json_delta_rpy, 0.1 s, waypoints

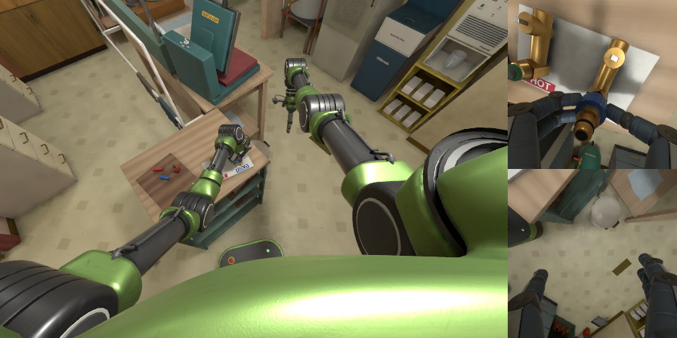R 690 -329 166, 10 -2 -100, 97 -21 10, 126, tips 0 -75 146, 12 74 147, -12 74 147. L 576 -53 55, -11 19 -98, 47 -86 -22, 26, tips 0 23 128, 12 -20 130, -12 -21 130. Base. Camera 98 -17 919, 42 -10 -90, -23 -97 0

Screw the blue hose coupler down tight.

{"right": {"position": {"x": -0.8, "y": 0.5, "z": 0.6}, "rotation": {"roll": -0.1, "pitch": 0.0, "yaw": 0.0}}, "left": {"position": {"x": -0.4, "y": 0.7, "z": 1.4}, "rotation": {"roll": -0.1, "pitch": 0.1, "yaw": -22.6}, "grip": 0.09, "thumb": {"thumb_x": 0.0, "thumb_y": -20.8, "thumb_z": -12.5}, "index": {"index_x": 0.0, "index_y": 14.8, "index_z": -7.5}, "middle": {"middle_x": 0.0, "middle_y": 15.8, "middle_z": -7.8}}, "base": {"forward": -0.5, "left": 0.2, "turn_left": 0.0}}
